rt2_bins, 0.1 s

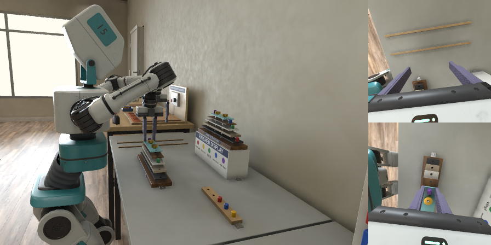R 355 14 139, 0 0 -100, 100 -9 0, 34. L 469 269 179, 0 0 -100, 100 -9 0, 128. Base. Camera -3 -1174 477, 41 89 -20, 91 -41 4

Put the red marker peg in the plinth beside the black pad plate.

0 128 128 133 128 128 128 188 128 128 128 128 128 128 0 128 128 128
